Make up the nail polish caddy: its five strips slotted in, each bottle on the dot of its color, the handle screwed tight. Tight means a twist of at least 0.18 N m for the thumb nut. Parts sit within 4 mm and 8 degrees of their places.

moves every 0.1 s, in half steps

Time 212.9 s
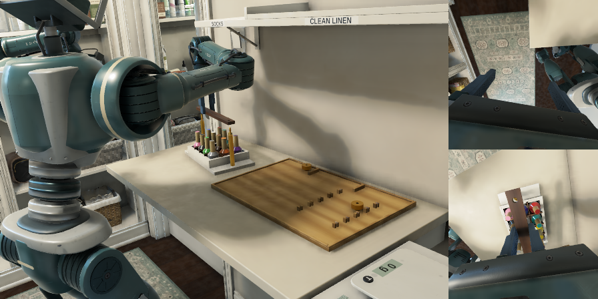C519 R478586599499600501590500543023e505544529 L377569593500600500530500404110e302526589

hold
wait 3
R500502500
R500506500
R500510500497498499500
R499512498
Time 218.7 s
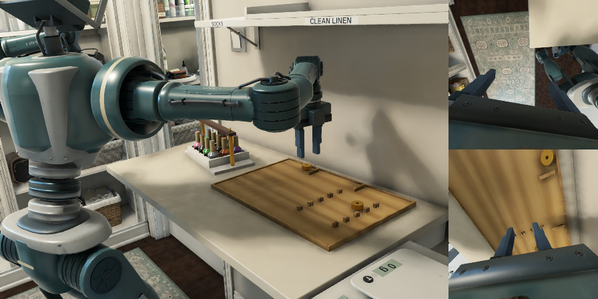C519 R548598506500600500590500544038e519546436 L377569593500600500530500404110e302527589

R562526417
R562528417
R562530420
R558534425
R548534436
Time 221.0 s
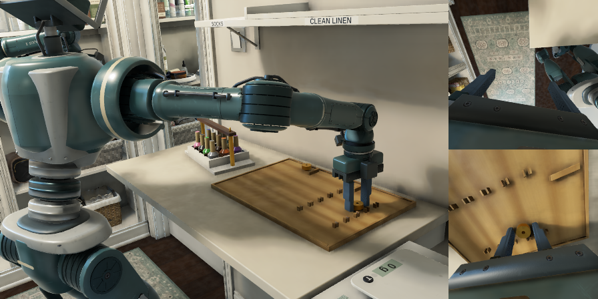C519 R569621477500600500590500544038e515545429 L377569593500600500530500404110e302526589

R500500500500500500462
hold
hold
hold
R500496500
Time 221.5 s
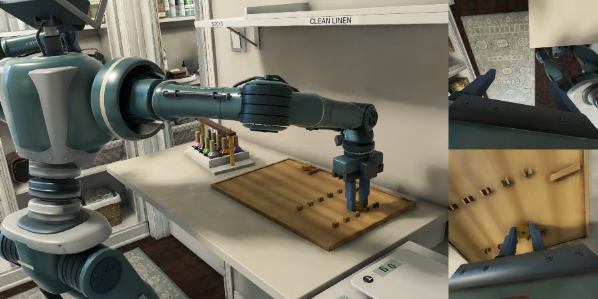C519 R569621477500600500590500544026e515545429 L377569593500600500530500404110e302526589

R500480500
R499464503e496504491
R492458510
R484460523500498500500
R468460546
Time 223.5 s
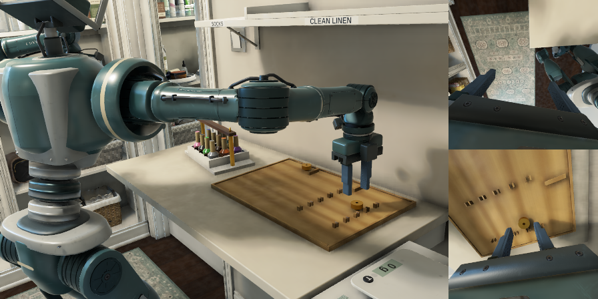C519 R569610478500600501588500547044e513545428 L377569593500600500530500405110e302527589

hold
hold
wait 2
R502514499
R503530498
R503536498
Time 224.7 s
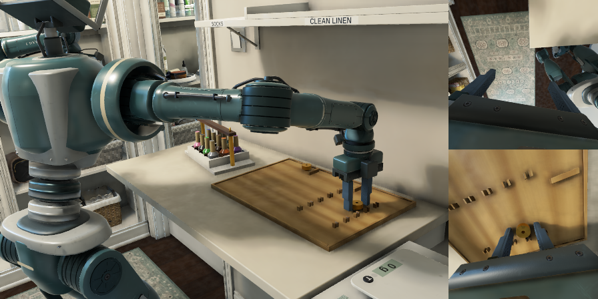C519 R569621478500600500588500547044e515545429 L377569593500600500530500404110e302527589

hold
R500500500497500499460
R500500500498500501460
R500500500500500500460
R500500500500500500467
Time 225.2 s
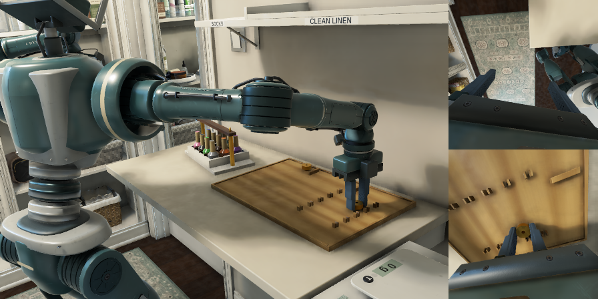C519 R569621478500600500588500547027e515546430 L377569593500600500530500404110e302527589

hold
hold
R500498500
R498484501
R496468505
R486460519
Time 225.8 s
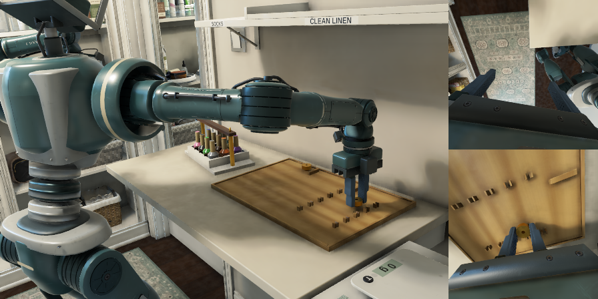C519 R569617478500600500588500547026e514545429 L377569593500600500530500405110e302527589

R474460537500498500500
R460462559500496500500
R448462574500496500500
R440464582500496500500
R438466583500496500500
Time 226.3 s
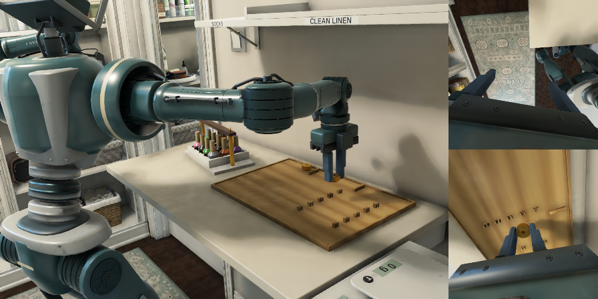C519 R558607494500600499587500549026e516546431 L377569593500600500530500405110e302527589

R441470584501496502500
R439472585501494502500
R439472585
R439472585502496499500
R437474586502494499500e526508564
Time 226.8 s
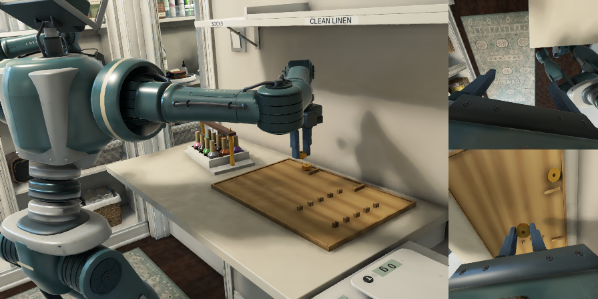C519 R541599517500600500585500553026e522550444 L377569593500600500530500404110e302527589

R437476586500494500500e525504573
R437476586501496502500
R439478585501496502500
R439480585500494500500
R437480586500494500500
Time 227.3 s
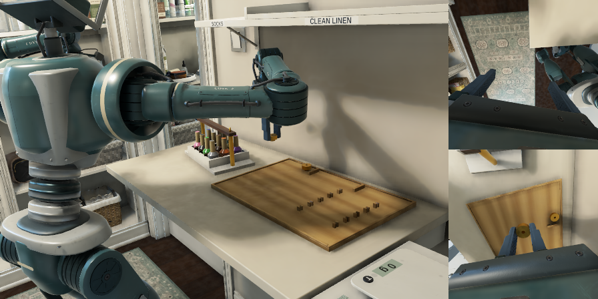C519 R525593540500600500582500557026e528551465 L377569593500600501530500404110e302527589

R437480586500496500500
R437480586502496499500
R437482586502496499500
R437482586501494502500e483488593
R437482586501494502500e476482596
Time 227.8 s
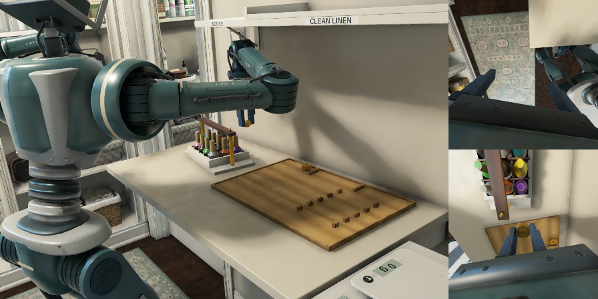C519 R508588563499600500580500560026e526550491 L377569593500600501530500405110e302527589

R437484586e472472591
R437486586502496499500e463470588 Le500500500
R437486586502494499500
R436488587
R437488586501496502500
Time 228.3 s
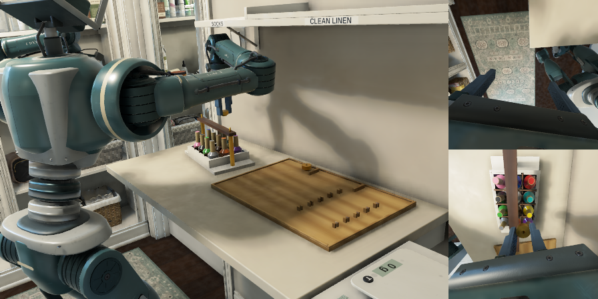C519 R493584584500600500577500564026e516545516 L377569593500600500530500405110e302527589

R436490587503494501500
R437494586502494499500
R442500582502494499500
R447504575
R461510553
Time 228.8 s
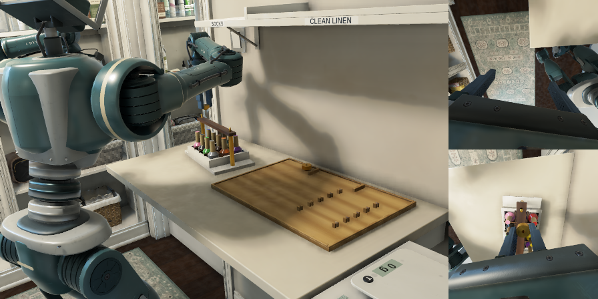C519 R475583608499600500574500567026e496542537 L377569593500600501530500405110e302527589

R478512532502498499500
R493510514
hold
hold
hold
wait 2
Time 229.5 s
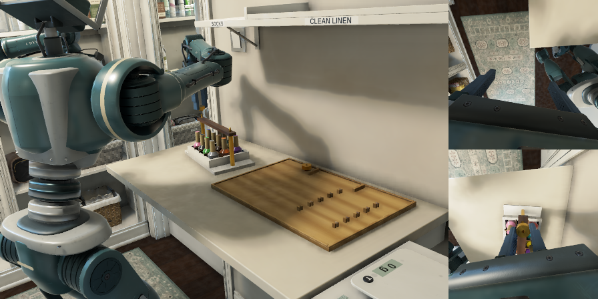C519 R472585612500600501574500568026e491542540 L377569593500600500530500405110e302527589

hold
R500502500
R500506500
R502510499498500501500
R501512497
R499512498
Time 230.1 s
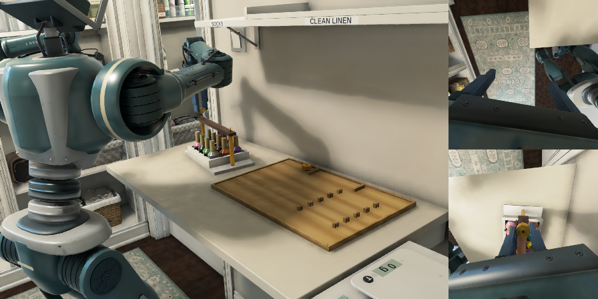C519 R472587612499600500573501568026e491543540 L377569593500600500530500405110e302527589

R500512500
R500512500
R500512500
R500510500
R500510500
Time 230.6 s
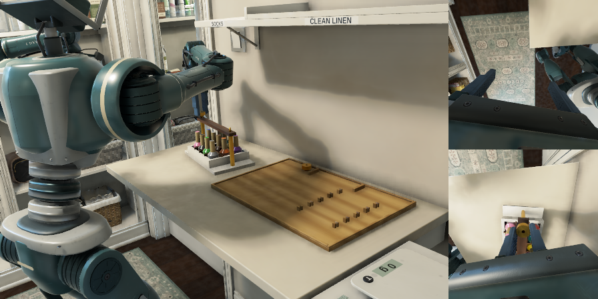C519 R472591612499600500574501568026e492545540 L377569593500600500530500405110e302527589

R500510500
R500500500
hold
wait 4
R502500499500528500500
R502500499500558500500
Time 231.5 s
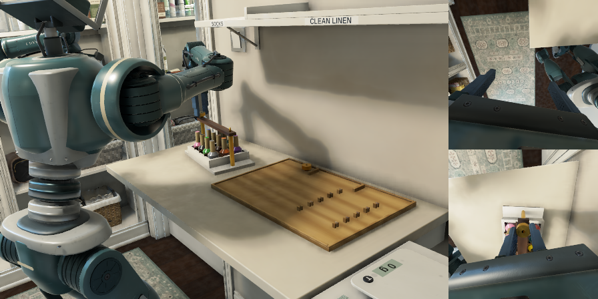C519 R472591612499600500578501562026e492545540 L377569593500600500530500405110e302527589

R500500500500582500500
R500500500500600500500
R500500500500608500500
R500500500500610500500
R500500500500610500500
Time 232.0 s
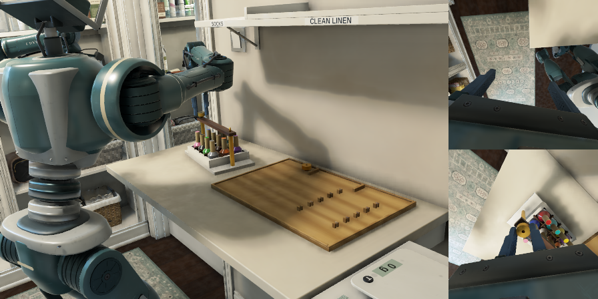C519 R472591612499600500599501488026e492545540 L377569593500600500530500404110e302527589

R500500500500612500500
R500500500500610500500
R500500500500610500500
R500500500500610500500
R500500500500610500500
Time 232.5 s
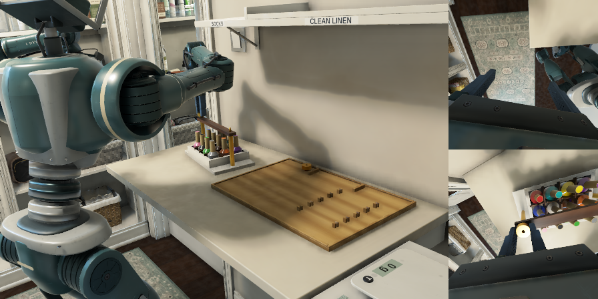C519 R472591612499600501533501406026e492546540 L377569593500600500530500404110e302527589

R500500500500612500500
R500498500500610500500
R500498500500610500500
R500498500500608500500
R500498500500594500500
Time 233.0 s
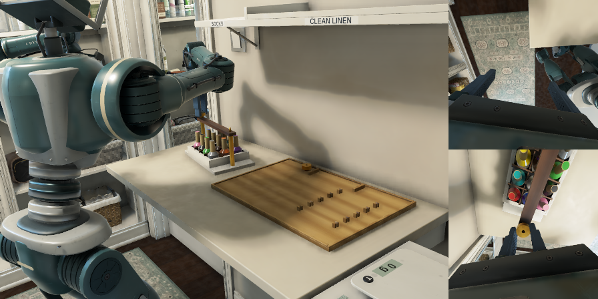C519 R472591612499600501437500422026e492546539 L377569593500600500530500405110e302527589

R501500502500572500511
R501500502500540500500
R501498502500516500500
hold
R499500498
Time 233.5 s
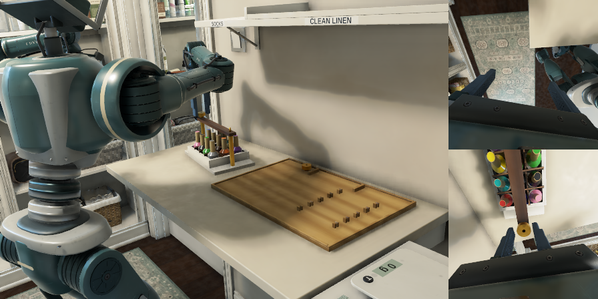C519 R472591612499600501414499448037e492546540 L377569593500600500530500405110e302527589

hold
R500502500
hold
hold
hold
R500500500500476500500
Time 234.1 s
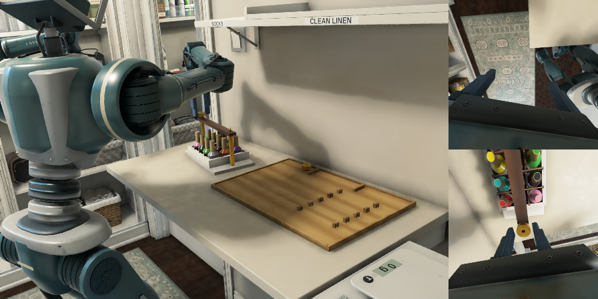C519 R472591612499600501415499447037e492546540 L377569593500600500530500404110e302527589

R500500500500448500500
R500500500500422500500
R500500500500404500500
R500500500500396500500
R500498500500396500500
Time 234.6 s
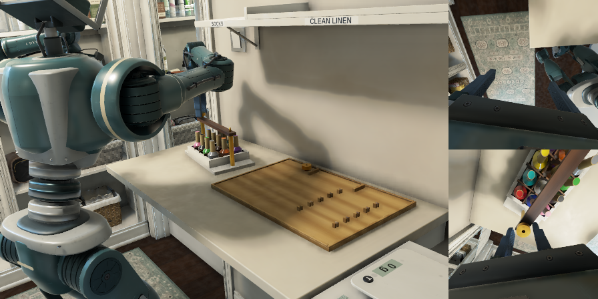C519 R472591612499600501480500402037e492546540 L377569593500600500530500405110e302527589

R500498500500396500500
R500500500500396500500
R500500500500396500500
R500500500500396500500
R500500500500396500500
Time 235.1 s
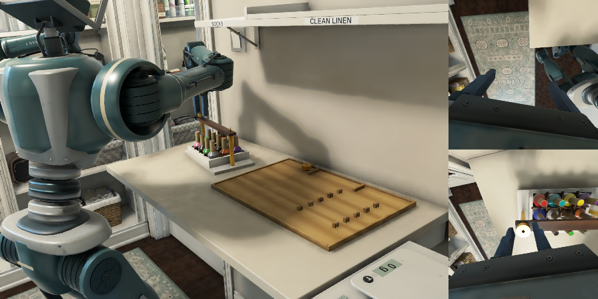C519 R472591612499600500568501427037e492545540 L377569593500600500530500404110e302527589

R500500500500396500500
R500500500500396500500
R500500500500396500500
R500500500501396502500
R500500500501396502500
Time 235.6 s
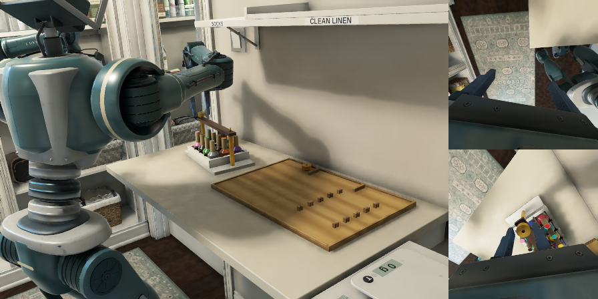C519 R472591612498600500599502514037e492544540 L377569593500600500530500404110e302527589

R502500499500396500500
R500500500500396500500
R500500500500396500500
R500500500500396500500
R500500500500396500500
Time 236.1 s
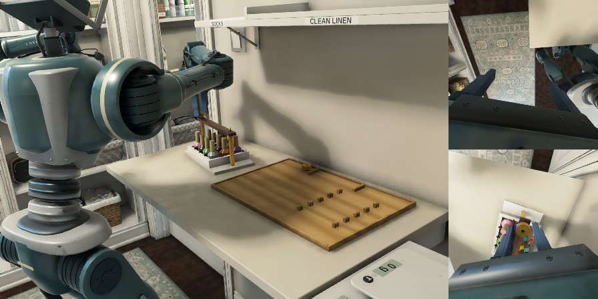C519 R472591612499600500545500589037e492544540 L377569593500600500530500404110e302527589

R500500500500396500500
R500500500500396500500
R500500500501396502500
R500500500501396502500
R500500500500396500500
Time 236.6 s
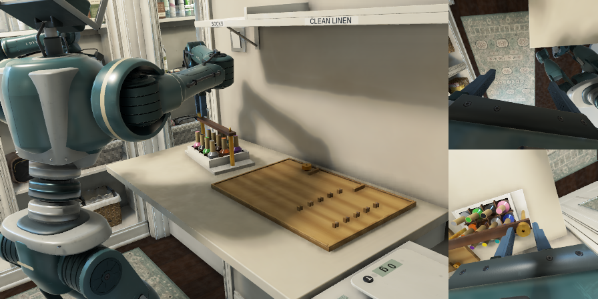C519 R472591612499600501453499588037e492544539 L377569593500600500530500404110e302527589

R498500501500396500500
R498500501500396500500
R500500500500396500500
R502500499500398500500
R500500500500412500500
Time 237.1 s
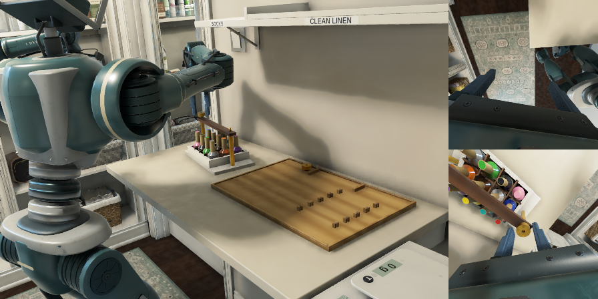C519 R472591612498600500401498514037e492543539 L377569593500600500530500404110e302527589

R500500500500432500463
R500500500500464500500
R500500500500496500500
R501500502500530500500
R501500502500556500500
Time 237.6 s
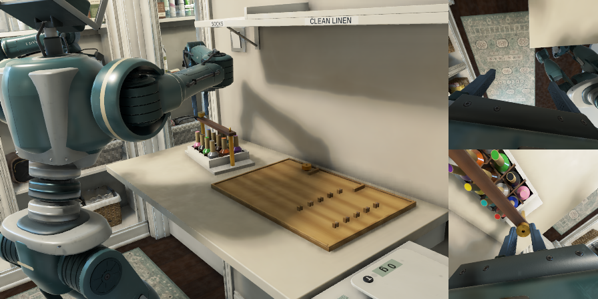C519 R472591612498600500400498505026e492543539 L377569593500600500530500404110e302527589

R500500500502582499500
R500500500500602500500
R500500500500610500500e500510500
R500500500499610498500
R500500500500610500500
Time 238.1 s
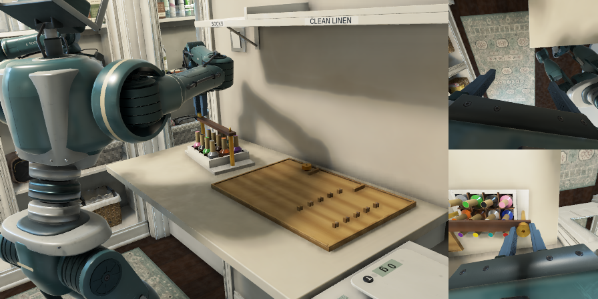C519 R472591612499600501437499578026e492545540 L377570593500600500530500404110e302527589

R500500500500612500500
R500500500500612500500
R500500500500610500500
R500500500500610500500
R500500500500612500500
